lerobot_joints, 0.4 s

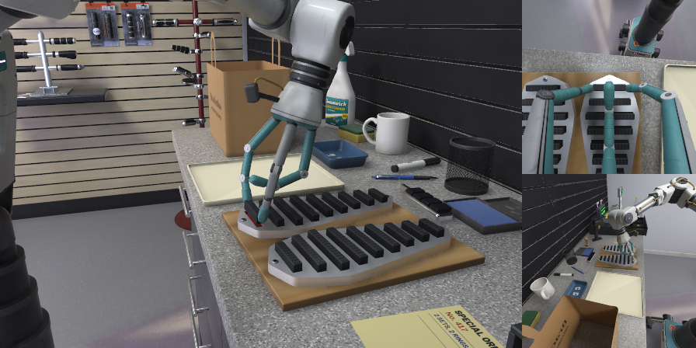R joints 122 36 -118 99 123 -90 -17, 532 -197 40, -31 -6 -95, 30 94 -16, 67, tips 0 -40 199, 35 22 200, 33 -19 152. Torso joints 289. Base. Camera 432 -833 323, 13 94 -33, 99 -14 -1
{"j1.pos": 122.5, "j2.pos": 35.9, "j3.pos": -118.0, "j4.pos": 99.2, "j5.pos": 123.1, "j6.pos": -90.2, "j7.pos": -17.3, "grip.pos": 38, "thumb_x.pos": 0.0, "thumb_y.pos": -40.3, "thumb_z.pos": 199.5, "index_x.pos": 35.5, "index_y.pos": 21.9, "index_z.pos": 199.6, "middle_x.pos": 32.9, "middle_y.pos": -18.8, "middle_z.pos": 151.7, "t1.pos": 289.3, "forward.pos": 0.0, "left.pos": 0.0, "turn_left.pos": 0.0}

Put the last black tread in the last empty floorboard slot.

{"j1.pos": 121.8, "j2.pos": 35.7, "j3.pos": -118.0, "j4.pos": 99.0, "j5.pos": 122.6, "j6.pos": -89.9, "j7.pos": -17.8, "grip.pos": 30, "thumb_x.pos": 0.0, "thumb_y.pos": -29.7, "thumb_z.pos": 198.2, "index_x.pos": 25.2, "index_y.pos": 9.4, "index_z.pos": 196.9, "middle_x.pos": 33.0, "middle_y.pos": -18.9, "middle_z.pos": 151.4, "t1.pos": 289.3, "forward.pos": -0.1, "left.pos": 0.0, "turn_left.pos": 0.0}
